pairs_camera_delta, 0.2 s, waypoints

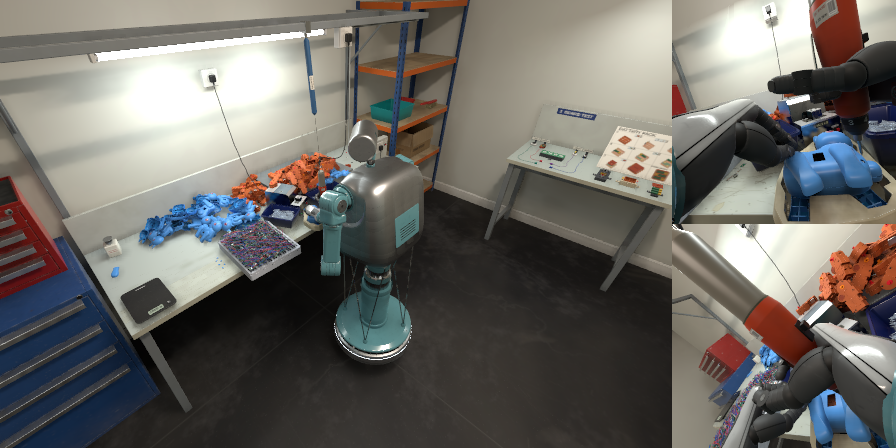R -117 -128 1793, -70 43 -58, -72 -41 56, 14, tips 26 4 123, 19 34 106, 6 31 74. L -142 -59 1829, -19 17 97, 82 57 6, 0, tips 14 -44 123, 22 -50 126, 4 -49 125. Base. Camera 1110, -1 -81 -59

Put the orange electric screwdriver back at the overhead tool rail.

R: position x=+0 y=-11 z=-9 rotation rx=+0.0 ry=-0.1 rz=+0.3 grip=+1 thumb thumb_x=+0 thumb_y=+0 thumb_z=+0 index index_x=+0 index_y=+0 index_z=+0 middle middle_x=+0 middle_y=+3 middle_z=-9 | L: position x=+0 y=+2 z=+2 rotation rx=-0.3 ry=+0.2 rz=-0.1 thumb thumb_x=+2 thumb_y=-3 thumb_z=-1 index index_x=-1 index_y=+6 index_z=-3 middle middle_x=+0 middle_y=+3 middle_z=-1 | base forward=+0 left=+0 turn_left=+0.0
